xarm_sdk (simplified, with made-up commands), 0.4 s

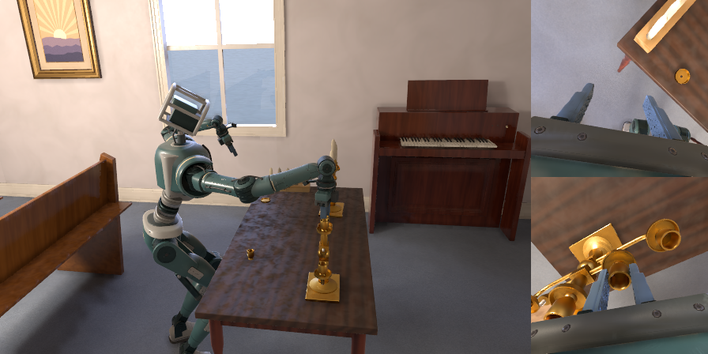R 434 -638 246, -1 -1 -100, 71 71 -1, 29. L 378 389 236, 41 -1 -91, 0 -100 1, 73. Base. Camera -242 -1885 930, 32 88 -34, 94 -35 -3
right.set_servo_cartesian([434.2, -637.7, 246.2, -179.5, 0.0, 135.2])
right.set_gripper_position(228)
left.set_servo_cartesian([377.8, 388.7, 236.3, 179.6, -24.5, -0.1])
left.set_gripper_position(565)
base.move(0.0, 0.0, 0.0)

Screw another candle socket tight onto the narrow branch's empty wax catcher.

right.set_servo_cartesian([434.5, -637.4, 243.5, -179.6, 0.1, 135.2])
right.set_gripper_position(0)
left.set_servo_cartesian([377.8, 388.8, 236.2, 179.6, -24.5, -0.1])
base.move(-0.1, -0.1, 0.0)
